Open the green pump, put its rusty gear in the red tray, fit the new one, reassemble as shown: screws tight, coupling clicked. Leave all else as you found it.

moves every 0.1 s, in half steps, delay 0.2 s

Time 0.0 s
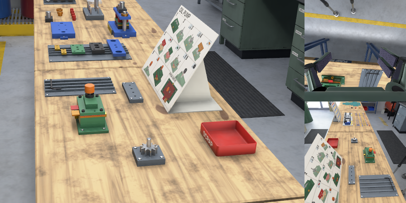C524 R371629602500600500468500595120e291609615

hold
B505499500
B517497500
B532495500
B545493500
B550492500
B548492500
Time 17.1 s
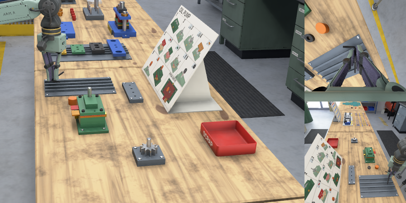C524 R422652638500600500412500547005e335614628

R544468444500616500500e548490507
R544472444500614500500e548486504
R546474443498616501500e552484502
R545474441500614500500e558498505
R547476440499618498500e555490500
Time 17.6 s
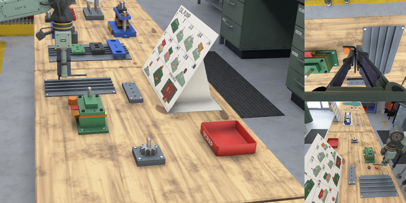C524 R435644624500600500502500600005e349609629

R546480443500614500500e557486496
R547478440500616500500e567502499
R548482439500616500500e563494494
R549484441500618500500e565492490
R548484439500618500500e573502490
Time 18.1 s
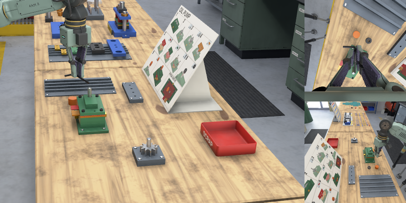C524 R448638607500600500590500544005e366608628

R547488440499616498500e562494485
R547494440500616500500e564498484
R547496440500618500500e562496481
R542506448500616500500e554502483
R537516454499612498500e550516488
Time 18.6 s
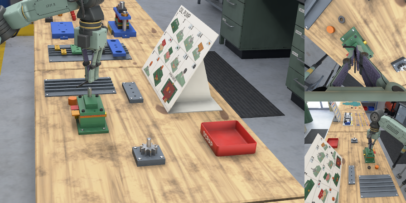C524 R461635591500600500579501439005e384606624

R523530473499582498500e521510496
R508538490500552500500e499506503
R501528497499526498500e496508505
R500514500
hold
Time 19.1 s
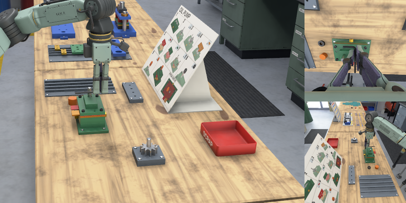C524 R467642584500600500524500403005e391608623

R500502500
hold
hold
hold
R498510501
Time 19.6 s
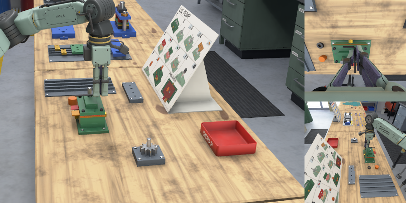C524 R467643584501600500523500403005e390610624

R500520500
R500522500
R500516500
R501510502
R501506502500500500510
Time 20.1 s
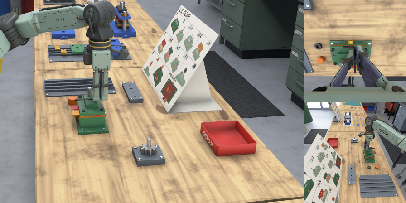C524 R467647584500600500523500403005e390612625

R500504500501500502508
hold
hold
hold
hold
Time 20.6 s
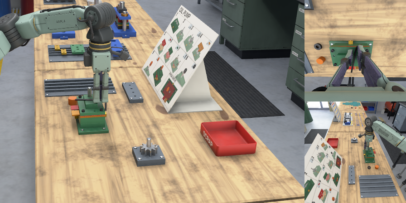C524 R467648585500600500523500403013e390612625

R500504500
hold
R500504500500500500486
hold
hold
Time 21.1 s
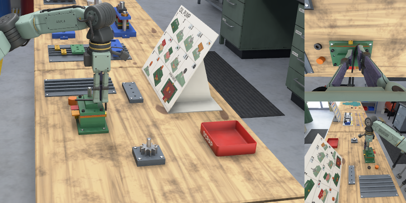C524 R467648585500600500523500403012e390612625

R500504500
hold
hold
hold
hold
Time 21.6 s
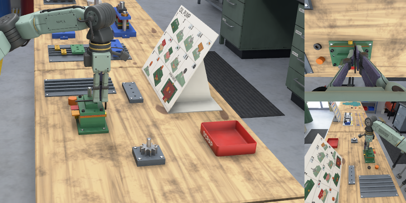C524 R467648584500600500523500403004e390612625

R500480500e497484495
R498456497e498472489
R492442474496498498500e503470486
R488450450e506476487
R488486453496498498500e506492494
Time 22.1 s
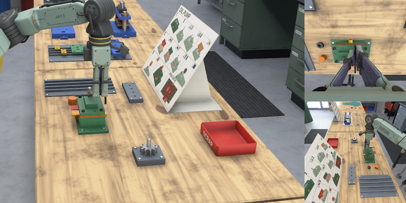C524 R466640582501600499524499403004e390608623

R492522469496500498500e499510506
R496530486
R499520496
R500516500
R500516500
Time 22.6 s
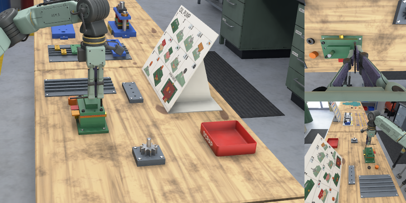C524 R464641575502600497524497403004e391608623

R500510500
R500504500
hold
hold
R503500493500450500500e493476493
R507498488500402500500e487454484
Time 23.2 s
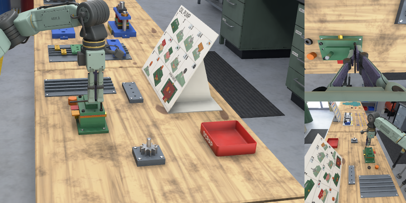C524 R464644575502600497524496403004e391610624

R510498486500386500500e498468487
R512498489499384498500e507480488
R516498492499384498500e515492490
R517498496500386500500e517494489
R517500501502386499500e517496489
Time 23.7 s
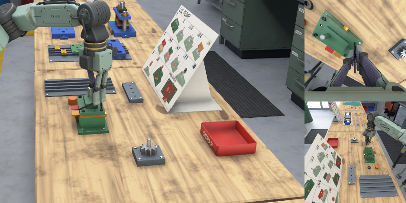C524 R467644572504600499591496459004e391603620

R517500503502386499500e518500491
R516500506502384499500e513496491
R514498510502386499500e512496492
R511500512502386499500e507494493
R508498516502386499500e507498496
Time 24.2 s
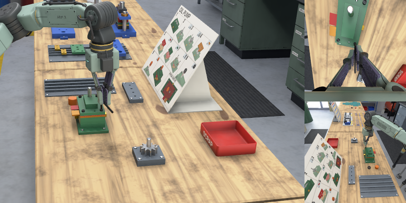C524 R471644572502600503578497562004e396602618

R504500517500386500500e503498498
R502500518500384500500e498492497
R497500517501384502500e497498499
R494500516501388502500
R490500514500386500500e490500507
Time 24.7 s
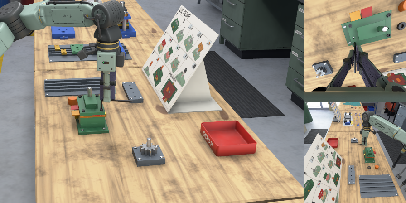C524 R473644576499600503491497600004e396601617

R487500513500384500500e484496506
R485500510501384502500e488504508
R483500507499386503500e487504509
R482500502500384500500e483504511
R486498500500400500500
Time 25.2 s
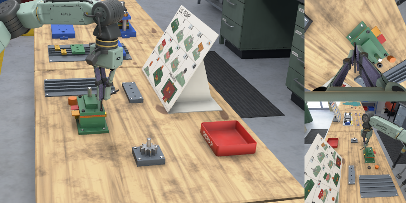C524 R470644580496600500404496529004e392601619

R497490499499482503500
R510484501499568503500
R518490498500608500500e531520496
R517498493500618500500e527516494
R515500490502618499500e528522496
